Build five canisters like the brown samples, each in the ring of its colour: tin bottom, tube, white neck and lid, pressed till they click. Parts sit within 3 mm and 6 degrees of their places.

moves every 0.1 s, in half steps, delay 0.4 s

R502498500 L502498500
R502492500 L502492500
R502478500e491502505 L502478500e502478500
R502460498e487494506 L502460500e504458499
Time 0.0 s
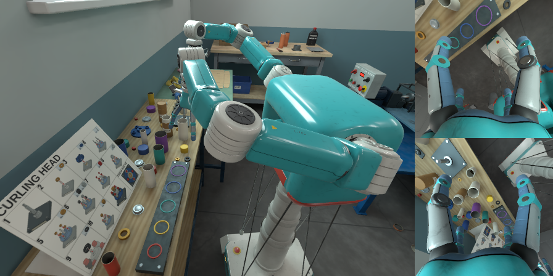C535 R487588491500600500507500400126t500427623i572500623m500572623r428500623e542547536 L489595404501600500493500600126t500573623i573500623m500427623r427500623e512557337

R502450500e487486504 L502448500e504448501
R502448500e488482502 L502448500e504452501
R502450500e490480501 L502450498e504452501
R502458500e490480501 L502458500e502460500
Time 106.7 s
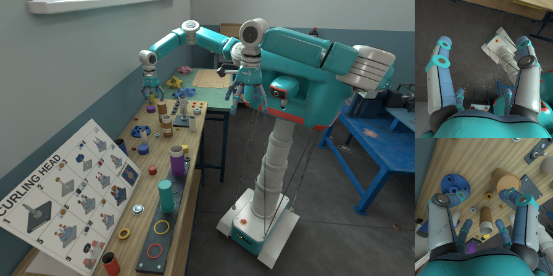C535 R428623521500600501598500480071t500458623i543500623m500543623r458500623e479547567 L532578413501600501423500564126t500573623i573500623m500427623r427500623e597539383

R462528592500528500500
R465546586500526500500
R470560575500524500500
R479566556500518500500e480548481
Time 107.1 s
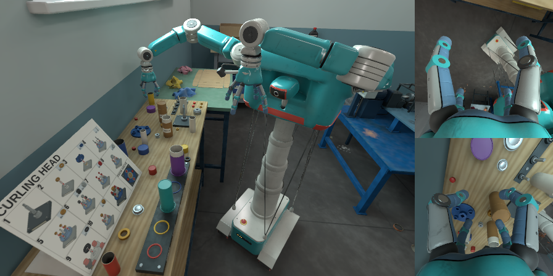C535 R419625546500600500589500455071t500458623i543500623m500543623r458500623e482546570 L532578413500600501423500564126t500573623i573500623m500427623r427500623e597539383

R488564535502510502500
R494552515502504502500
R499540508500502500500
R500526502
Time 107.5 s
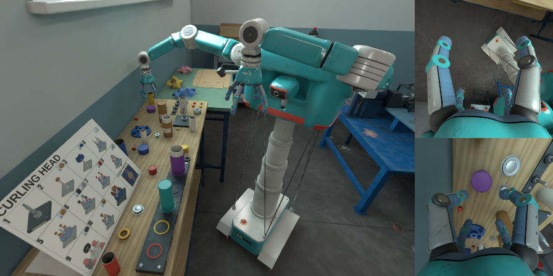C535 R412636563501600500579499439071t500458623i543500623m500543623r458500623e479553568 L532578413500600501423500564126t500573623i573500623m500427623r427500623e597539383

R502514500
R502506500
hold
hold
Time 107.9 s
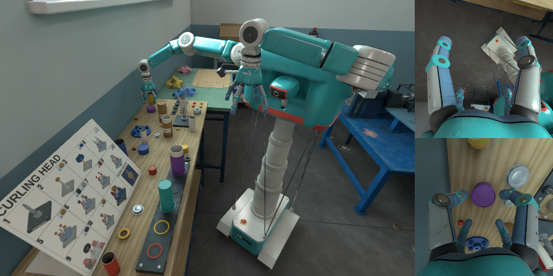C535 R411647567500600500577500436071t500458623i543500623m500543623r458500623e476562565 L532578413500600501423500564126t500573623i573500623m500427623r427500623e597539383

R500498500
hold
hold
R499510504t500501500i498500500m500498500r502500500
R499524504i499500500m500499500r501500500
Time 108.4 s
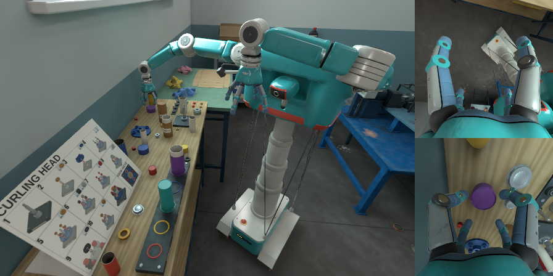C535 R411649567500600500577500436071t500458623i543500623m500543623r458500623e476563565 L532578413501600501423500564126t500573623i573500623m500427623r427500623e597538383

R499536504
R499538504
R502534502
R502524500
R502514500
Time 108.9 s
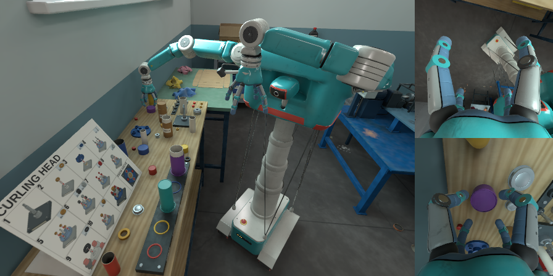C535 R411652567500600500577500436070t500458623i542500623m500542623r458500623e475566564 L532578413500600501423500564126t500573623i573500623m500427623r427500623e597539383

R500508500
hold
hold
hold
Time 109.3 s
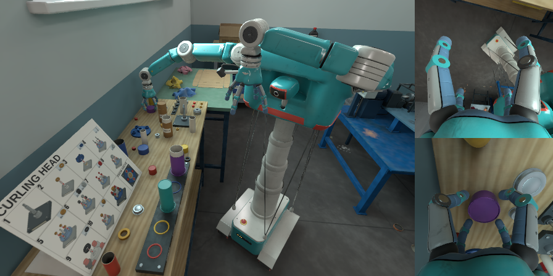C535 R411659567500600500577500436070t500458623i542500623m500542623r458500623e474572562 L532578413501600501423500564126t500573623i573500623m500427623r427500623e597539383

Rt500508500i492500500m500492500r508500500
Rt500512500i488500500m500488500r512500500
Rt500512500i488500500m500488500r512500500
Rt500503499i495500499m500496499r505500499
Rt500506498i489500497m500488497r511500497
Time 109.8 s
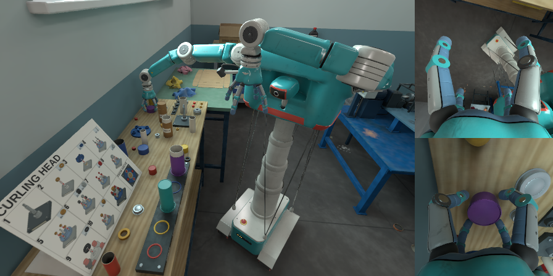C535 R410660567500600500577500436070t500458623i542500623m500542623r458500623e474573561 L532578413501600501423500564126t500573623i573500623m500427623r427500623e597539383

Rt500512495i481500493m500480493r519500493
Rt500514495i479500492m500478492r521500492
Ri480500493m500479493
Rm500480493
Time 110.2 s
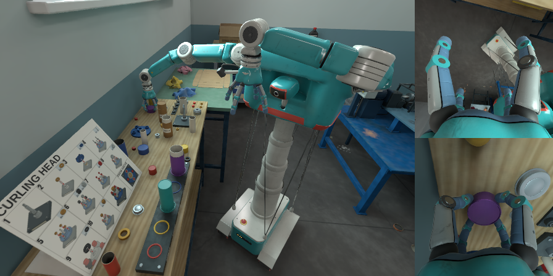C535 R410660567500600500577500436054t500467623i534500624m500535624r466500624e474573561 L532578413501600501423500564126t500573623i573500623m500427623r427500623e597539383

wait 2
R502482500
R502464500
R502442498
R505426495500498500500
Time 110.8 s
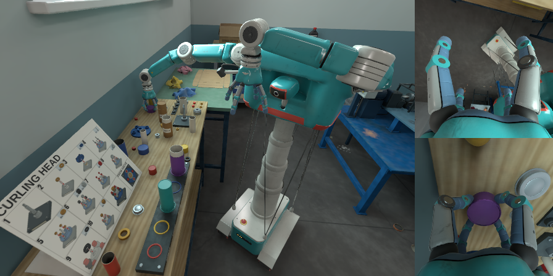C535 R410660567500600500577500436052t500468622i533500622m500533623r468500623e474573561 L532578413501600501423500564126t500573623i573500623m500427623r427500623e597539383

R508410487500496500500
R513400477500494500500
R516398466500492500500
R522406454500488500500
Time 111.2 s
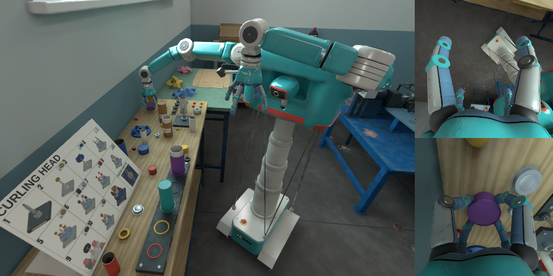C535 R411656567500600500577500436052t500468622i533500622m500533623r468500623e475567564 L532578413501600501423500564126t500573623i573500623m500427623r427500623e597539383

R528418439500484500500
R534430426500482498500
R537446416498480498500
R540462410498478500500
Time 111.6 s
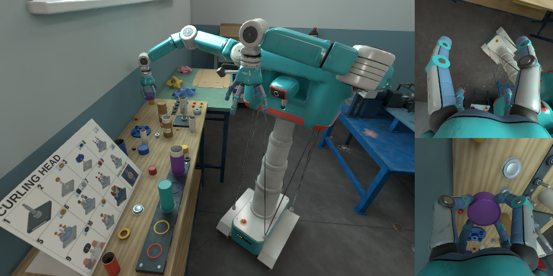C535 R412636563500600500579500439052t500468622i533500622m500533623r468500623e479552568 L532578413501600501423500564126t500573623i573500623m500427623r427500623e597538383

R540478406500478500500
R543486403500478500500
R543494401500476500500
R543496403500476500500
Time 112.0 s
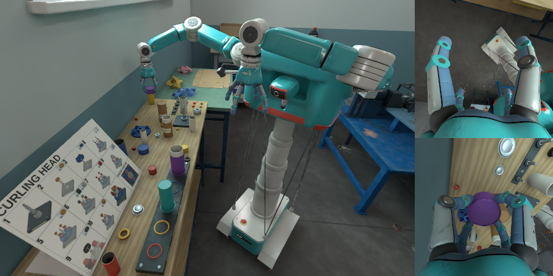C535 R419619546500600500587500451052t500468622i533500622m500533623r468500623e483544571 L532578413501600501423500564126t500573623i573500623m500427623r427500623e597539383

R543498403498476500500
R543496403498476500500
R543496403500476500500
R543498403500478500500e468524450
